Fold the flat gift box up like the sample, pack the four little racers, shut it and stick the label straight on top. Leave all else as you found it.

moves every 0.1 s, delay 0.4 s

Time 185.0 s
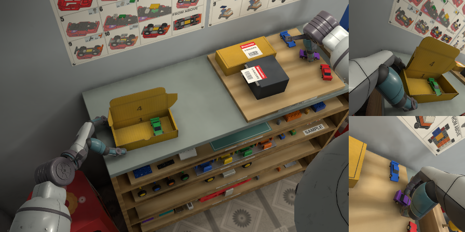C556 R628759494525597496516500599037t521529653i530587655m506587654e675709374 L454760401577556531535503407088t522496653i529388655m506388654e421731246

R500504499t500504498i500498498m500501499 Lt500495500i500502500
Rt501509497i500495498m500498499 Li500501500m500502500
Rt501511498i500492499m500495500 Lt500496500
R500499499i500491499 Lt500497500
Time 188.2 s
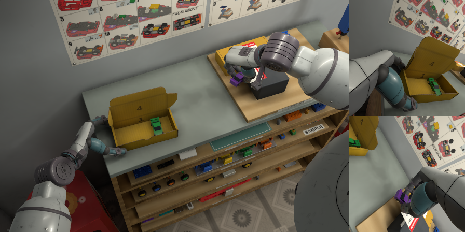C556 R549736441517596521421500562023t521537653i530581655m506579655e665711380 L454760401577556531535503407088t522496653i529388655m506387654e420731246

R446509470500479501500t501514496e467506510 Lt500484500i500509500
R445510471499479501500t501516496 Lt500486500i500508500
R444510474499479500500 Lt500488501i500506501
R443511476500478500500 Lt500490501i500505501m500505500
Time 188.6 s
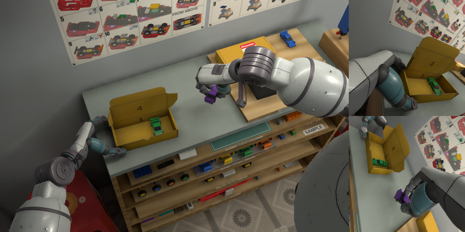C556 R529739429511596524409501541023t521537653i530581655m506579655e656714382 L454760401577556531535503406089t522497653i529388655m506387654e420731246

R442512479500477500500 Lt500491501i500504501m500504500
R441513482500477501500 Lt500490500i500505500m500505500
R443514486499478501500 Lt500485500i500508500m500506500
R449514490499480501500 Lt500484500i500509500
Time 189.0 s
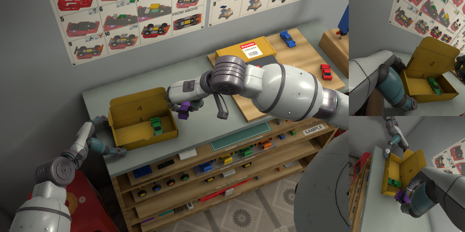C556 R502744416503596526400501507023t521537653i530581655m506579655e635717387 L454760401577556531535503407088t522496653i530388655m506387654e420732246

R461514495500485501500 Lt500485500i500508500
R480520498500492501500e484502498 Lt500487500i500507500
R495521500 Lt500488500i499506500
R502519501 Lt499490500i499505500m500505499
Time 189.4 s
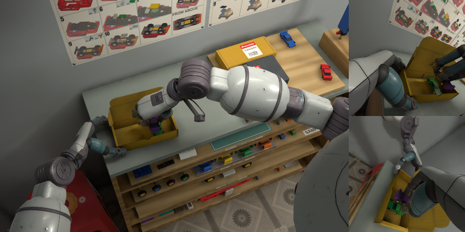C556 R479750409494597525403501476023t521537653i530581655m506579655e615717389 L454760401577556531535503407088t522496653i530388655m506388655e420731246

R502516500t501514497i500490497 Lt500491501i500504501m500504500
R501514500t500511498i500491498m501496499 Lt500492501i500503501
R502511501t500512497 Lt500493500m500503500
R507506503 Lt500491500i500504500m500504500
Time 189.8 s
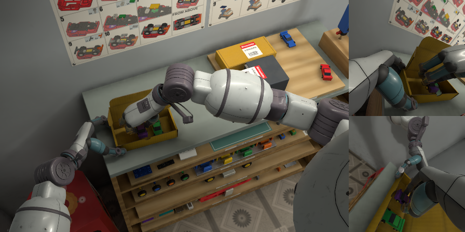C556 R473757408492597525405500469023t521537653i530581655m506579655e611718388 L454760401577556531535503407088t522496653i529388655m506388655e420731246

R511502504 Lt500487500i500507500m500505499
R513500504 Lt500486500m500506499
R510500503 Lt500488501m500505500
Lt499490500i500504500m500504500
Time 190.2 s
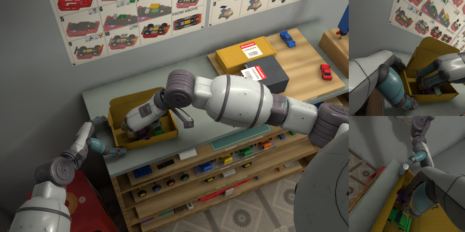C556 R474762408492597525405500469023t521536654i530580655m506579655e612721386 L454760401577556531535503407089t522497653i529388655m506387655e420731246

R501501500 Lt499492500
Li500503500
Lt500493501m500503500
Lt500494501i500502501
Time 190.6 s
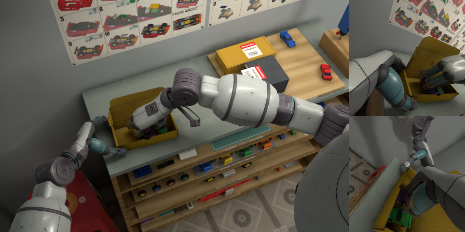C556 R479762410491597525405500469023t521536654i530580655m506579655e616721386 L454760401577556531535503407088t522496653i530388655m506388654e420731246

Lt500495501
R501501500t502512497i499491497 Lt500494500
Lt500490500i500505500m500504500
Lt500485500i500508500m500506500
hold
Lt500487501
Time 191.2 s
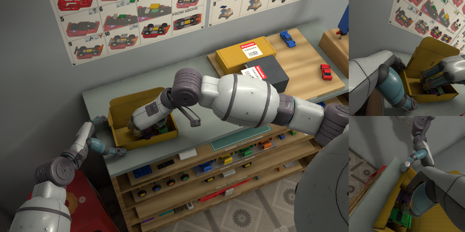C556 R479762410492597525405500469023t521536654i530580655m506579655e616721386 L454760401577556531535503407089t522497653i530387655m506387654e420731246

Rt501510498i500493498m500497499 Lt500490501i500505501m500504500
Rt500504499i500497499m500499499 Lt500491500i500504500
Rt500499500i500501500m500501500
R500500501 Lt500488500i500506500m500505499
Rt500499500i500501500m500501500 Lt500489501
Rt500499500m500502500 Lt500491501i500504501m500504500
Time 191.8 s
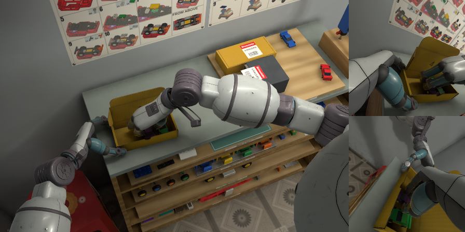C556 R479762410492597525405500469023t522536654i530581655m506579655e616721386 L454760401577556531535503406088t522497653i530388655m506387654e420731246

Rt500497500i500502500m500504500 Lt499493500i500503500
Rt500493499i500505499m500506500 Lt499493500
Ri500505500m500506500 Lt500490500i500505500
Rt500496500i500503500 Lt500490501
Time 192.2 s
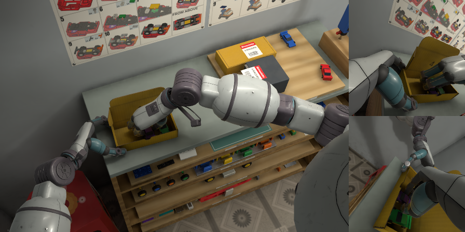C556 R479762410492597525405500469026t521535654i530582655m506580655e616721386 L454760401577556531535503407088t522497653i530388655m506388654e420731246

Rt500499500 Lt500492501i500503501
Lt500493501m501503500
hold
Lt500490500i500505500m500505499
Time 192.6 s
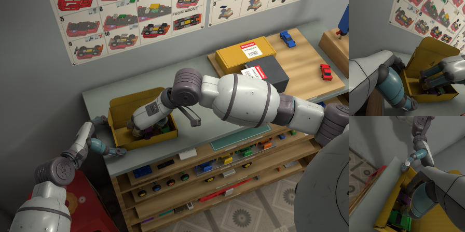C556 R479762410492597525405500469038t521529653i530587655m506586655e616721386 L454760401577556531535503407089t522497653i530388655m506387654e420731246

R500499500 Lt500485500i499508500m500506499
Lt500484500i499509500
R500498500 Lt500486500i500507500m500506500
R500491500 Lt500488500i500506500m500505500
R500482500 Lt500490500i500505500
R500474500 Lt499491500i500504500m500504500
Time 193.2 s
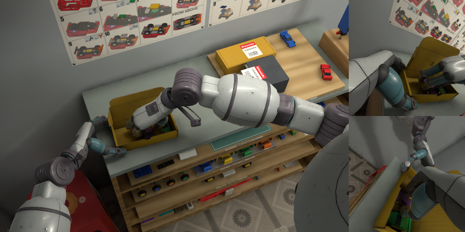C556 R479762410492597525405500469039t521528653i530587655m506587655e616721386 L454760401577556531535503406088t522496653i529388655m506388654e420731246

R502472500 Lt499493500i500503500
R517480505500502500500 Lt499494500i500502500m500503500
R535492510500504500500 Lt500495500i500501500
R551498515500505500500e546496498 Lt500496500m500502500
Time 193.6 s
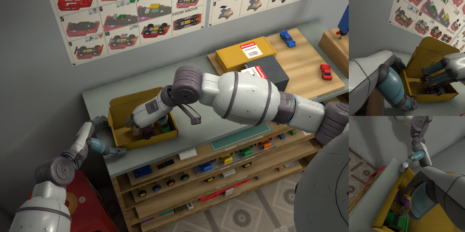C556 R479757410492597525405500469039t521528653i530587655m506587655e616718388 L454760401577556531535503406088t522497653i529388654m506388654e420731246

R557497518500505500500 Li500501500
R560495520500506500500 Lt500497501
R559494519499506499500 Li500500501
R559491520499505499500
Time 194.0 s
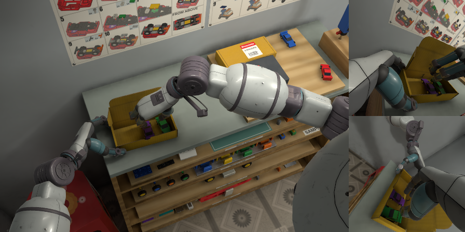C556 R488750413493596525404500473039t521528653i530587655m506587655e627716388 L454760401577556531535503407089t522497653i529387654m506387654e420731246

R559491520500505499500 Lt500495500i500501500
R559490521500505500500e548484488 Lt500491500i500504500m500504500
R558490521500505500500 Lt500487500i500507500m500505500
R558488521500504500500 Lt500486501i500508501m500506500
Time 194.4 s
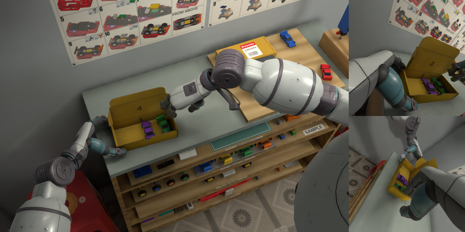C556 R513748421495597526402500481039t521528653i530587655m506587655e649713385 L454760401577556531535503407090t522498653i529387655m506387654e420731246

R558490520499504499500 Lt500489501i500506501m500505500
R558489521499504499500 Lt500491501i500504500
R558491521500504499500 Lt500492500m500504500
R558491522500504500500e536480482 Lt500489500i500506500m500505500
